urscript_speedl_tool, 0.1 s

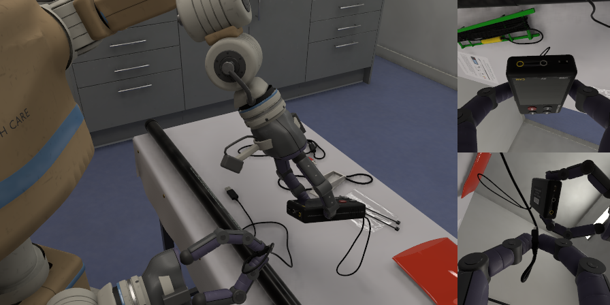R 29 418 392, 91 -6 40, -25 -87 43, 0, tips 0 -8 145, 0 9 146. L 120 397 465, 49 84 -24, -31 43 85, 50, tips 0 41 145, 0 -26 145. Camera 598, -1 55 84, 100 2 0

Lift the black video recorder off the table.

speedl(in_tool([0.000, 0.000, 0.000, 0.00, 0.00, 0.00]), a=5) # right
rq_move(255) # right
set_thumb([0.000, 0.000, 0.000]) # right
set_index([0.000, 0.000, 0.000]) # right
speedl(in_tool([0.020, -0.049, -0.044, -0.15, -0.17, -0.65]), a=5) # left
rq_move(182) # left
set_thumb([0.000, 0.000, 0.000]) # left
set_index([0.000, 0.000, 0.000]) # left
